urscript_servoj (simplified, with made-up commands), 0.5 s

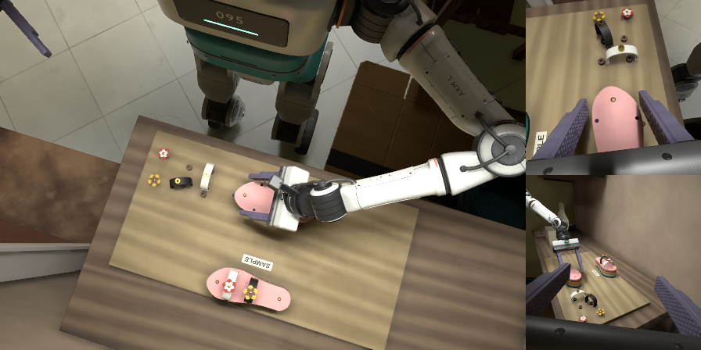R joints -25 45 63 111 -47 89 -48, 327 -372 338, 52 84 -17, 84 -54 -10, 128. L joints 95 57 -118 117 -73 36 -42, 393 100 94, 4 -61 -79, -100 -6 0, 77. Torso joints 386. Base. Camera 491 167 1072, -15 -5 -99, -29 96 -1
right: servoj([-0.4410, 0.7829, 1.0922, 1.9448, -0.8254, 1.5598, -0.8426])
right: rq_move(0)
left: servoj([1.6515, 0.9876, -2.0553, 2.0461, -1.2762, 0.6237, -0.7299])
left: rq_move(102)
set_torso([0.386])
set_base([0.000, 0.000, 0.0000])

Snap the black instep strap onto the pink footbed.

left: servoj([1.6978, 0.8884, -2.0903, 2.2401, -2.0312, 0.5774, 0.3985])
left: rq_move(125)
set_base([0.000, 0.000, -0.0001])
